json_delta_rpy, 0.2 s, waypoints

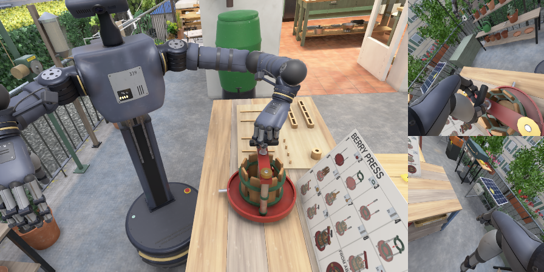R 538 -290 387, 0 0 -100, 100 0 0, 96, tips 15 -12 123, 21 106 124, 4 106 125, -13 107 122, -28 104 102. L 554 286 277, 3 -2 -100, -28 96 -2, 18, tips 25 -28 123, 22 -68 126, 6 -54 124, -10 -43 55, -22 -42 51. Base. Camera 990 -117 745, -73 33 -59, 48 87 -10

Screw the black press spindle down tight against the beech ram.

{"right": {"position": {"x": -0.2, "y": 0.1, "z": 0.2}, "thumb": {"thumb_x": 0.0, "thumb_y": 0.1, "thumb_z": 0.0}}, "left": {"position": {"x": -0.4, "y": 0.2, "z": 0.5}, "rotation": {"roll": 0.0, "pitch": 0.0, "yaw": -0.2}, "grip": 0.43, "thumb": {"thumb_x": -6.5, "thumb_y": 11.5, "thumb_z": 1.0}, "index": {"index_x": 1.5, "index_y": -10.1, "index_z": -0.5}, "middle": {"middle_x": 0.0, "middle_y": -19.0, "middle_z": 1.0}, "ring": {"ring_x": 0.0, "ring_y": 2.0, "ring_z": 4.0}, "little": {"little_x": 0.5, "little_y": 1.5, "little_z": 3.0}}, "base": {"forward": 0.1, "left": 0.0, "turn_left": 0.0}}
